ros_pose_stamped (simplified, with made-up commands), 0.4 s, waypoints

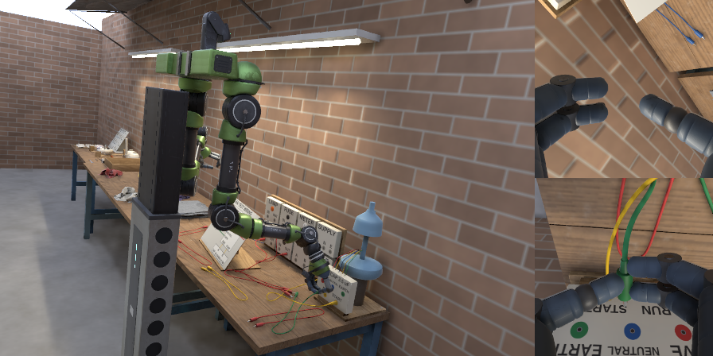R 441 -372 96, 20 3 -98, -18 98 -1, 2, tips 0 -9 126, 12 11 131, -12 11 131. L 360 505 419, 75 -1 -66, -48 69 -55, 24, tips 0 21 130, 12 -20 131, -12 -20 131. Base. Camera -592 -1460 808, 54 82 -19, 84 -53 13
right_pose: {position: {x: 0.4414, y: -0.3724, z: 0.0964}, orientation: {x: -0.089, y: 0.991, z: 0.005, w: 0.101}}
right_gripper: {position: 0.0024}
right_thumb: {thumb_x: 0.0000, thumb_y: -0.0086, thumb_z: 0.1265}
right_index: {index_x: 0.0115, index_y: 0.0107, index_z: 0.1311}
right_middle: {middle_x: -0.0115, middle_y: 0.0109, middle_z: 0.1310}
left_pose: {position: {x: 0.3598, y: 0.5046, z: 0.4195}, orientation: {x: -0.359, y: 0.837, z: -0.166, w: 0.377}}
left_gripper: {position: 0.0238}
left_thumb: {thumb_x: 0.0000, thumb_y: 0.0209, thumb_z: 0.1295}
left_index: {index_x: 0.0115, index_y: -0.0204, index_z: 0.1306}
left_middle: {middle_x: -0.0115, middle_y: -0.0197, middle_z: 0.1310}
base: {forward: 0.0000, left: 0.0000, turn_left: 0.000}

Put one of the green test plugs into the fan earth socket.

right_pose: {position: {x: 0.4653, y: -0.4172, z: 0.0978}, orientation: {x: -0.036, y: 0.997, z: -0.003, w: 0.065}}
right_gripper: {position: 0.0000}
right_thumb: {thumb_x: 0.0000, thumb_y: 0.0074, thumb_z: 0.1154}
right_index: {index_x: 0.0115, index_y: -0.0043, index_z: 0.1211}
right_middle: {middle_x: -0.0115, middle_y: -0.0041, middle_z: 0.1210}
left_pose: {position: {x: 0.3602, y: 0.5041, z: 0.4195}, orientation: {x: -0.359, y: 0.838, z: -0.165, w: 0.377}}
left_gripper: {position: 0.0234}
left_thumb: {thumb_x: 0.0000, thumb_y: 0.0208, thumb_z: 0.1296}
left_index: {index_x: 0.0115, index_y: -0.0209, index_z: 0.1307}
left_middle: {middle_x: -0.0115, middle_y: -0.0195, middle_z: 0.1310}
base: {forward: 0.0004, left: -0.0001, turn_left: 0.001}
